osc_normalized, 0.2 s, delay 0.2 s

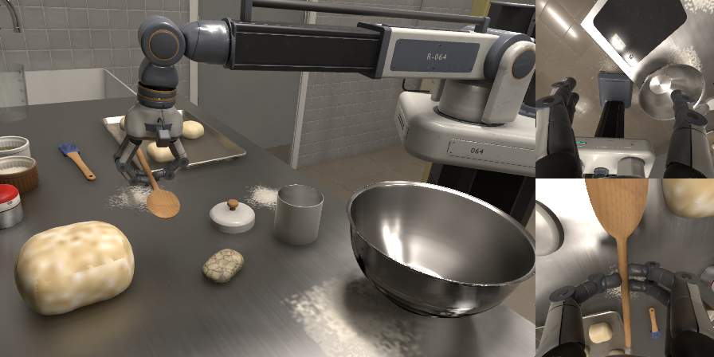R 397 -766 77, 2 -12 -99, 61 -79 10, 4, tips 0 -11 126, 12 10 130, -12 10 130. L 577 -107 331, 0 0 -100, 0 -100 0, 126, tips 0 75 145, 12 -74 147, -12 -74 147. Camera 980 -473 417, -88 -13 -45, -18 98 8

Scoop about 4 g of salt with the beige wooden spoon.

[-0.162, 0.190, 0.112, -0.076, 0.099, 0.026, 1.00, 0.000, 0.000, 0.000, 0.000, 0.000, 0.000, 0.000, 0.000, 0.000, 0.000, 0.000, 0.000, 0.000, 0.000, 0.000, -1.00, 0.000, 0.000, 0.000, 0.000, 0.000, 0.000, 0.000, 0.000, 0.000]
